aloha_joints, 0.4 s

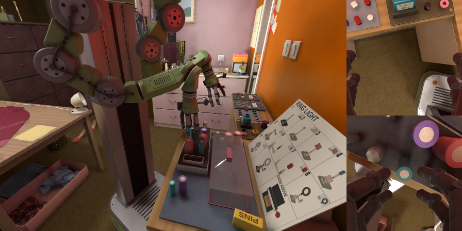R joints -55 -34 73 65 48 -132 139, 278 85 109, 0 0 -100, 81 -59 0, 35, tips 18 -25 146, 18 26 147, -18 25 146, -18 -26 147. L joints 66 -43 39 121 62 -123 85, 265 411 150, 40 12 -91, 21 -98 -4, 126, tips 18 74 147, 18 -74 147, -18 -74 147, -18 74 147. Torso joints 760. Base. Camera 640 -443 495, -58 68 -45, 77 64 -3
[1.144, -0.743, 0.678, 2.108, 1.077, -2.155, 1.487, 1.00, 0.018, 0.074, 0.147, 0.018, -0.074, 0.147, -0.018, -0.074, 0.147, -0.018, 0.074, 0.147, -0.958, -0.597, 1.283, 1.138, 0.843, -2.300, 2.433, 0.28, 0.018, -0.025, 0.146, 0.018, 0.026, 0.147, -0.018, 0.025, 0.146, -0.018, -0.026, 0.147, 0.760, 0.000, 0.000, 0.000]

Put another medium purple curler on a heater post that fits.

[1.144, -0.734, 0.664, 2.117, 1.080, -2.161, 1.493, 1.00, 0.018, 0.074, 0.147, 0.018, -0.074, 0.147, -0.018, -0.074, 0.147, -0.018, 0.074, 0.147, -0.861, -0.742, 1.398, 1.270, 0.858, -2.369, 2.469, 0.31, 0.018, -0.027, 0.146, 0.018, 0.028, 0.147, -0.018, 0.027, 0.146, -0.018, -0.027, 0.147, 0.760, 0.000, 0.000, 0.000]
